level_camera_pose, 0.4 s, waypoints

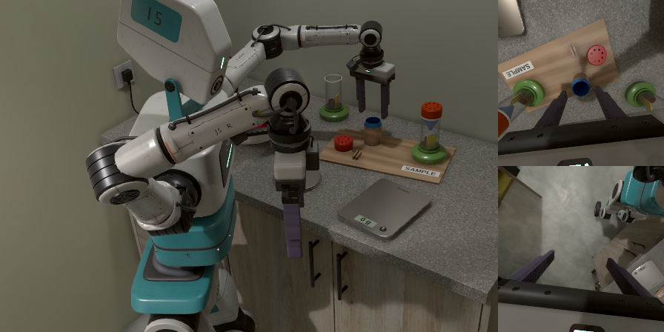R 16 692 867, 0 100 0, 9 0 100, 128. L 295 956 1727, 4 100 5, -75 0 66, 69. Base. Camera 1076, -5 54 84, 100 10 0
R504673467500600500509500600128 L574739682504600505425500566069 B500500500

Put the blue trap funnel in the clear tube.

L574746682
